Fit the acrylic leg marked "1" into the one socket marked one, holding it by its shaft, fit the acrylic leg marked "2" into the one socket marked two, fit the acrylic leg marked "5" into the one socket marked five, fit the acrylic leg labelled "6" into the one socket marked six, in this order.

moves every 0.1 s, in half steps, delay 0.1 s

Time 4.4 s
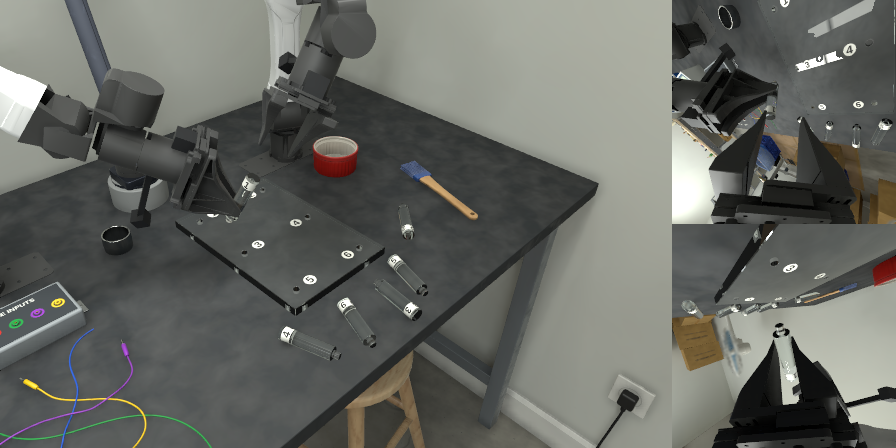C536 R472619428592536517483497599019 L482603435460582459589546505044

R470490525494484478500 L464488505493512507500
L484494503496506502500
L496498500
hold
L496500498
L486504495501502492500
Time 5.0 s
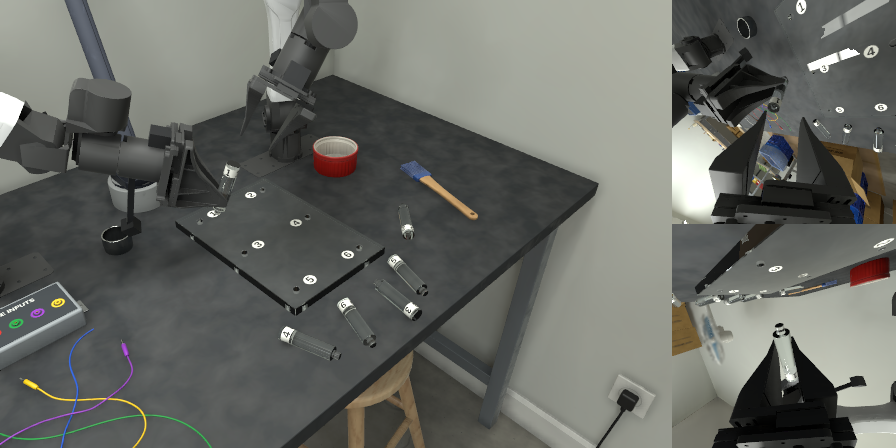C536 R467618431593526524475503597019 L477601436455579458587549498044

L473508488507500483500
L464522481506500477500
L460534473504500480500
L464546473503500486500
L472550474
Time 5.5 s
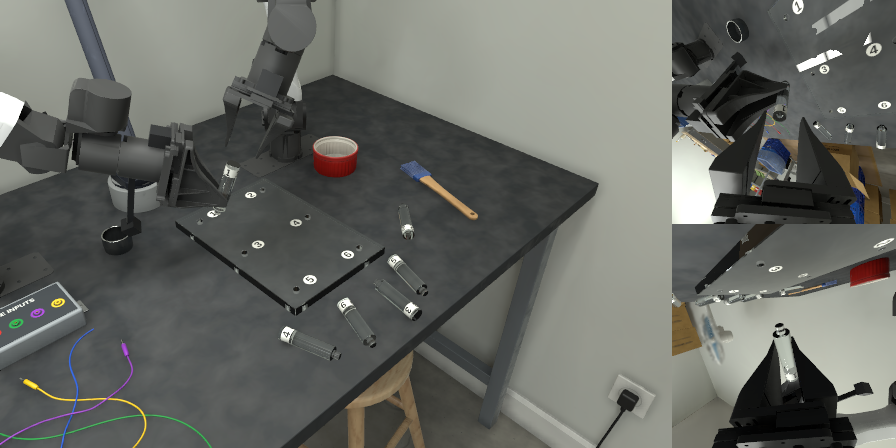C536 R467618431593527524475503597019 L471604433464585461592538498044

L482546479
L487538483500500500460
L493524489500500500460
L496512494500498500465
hold
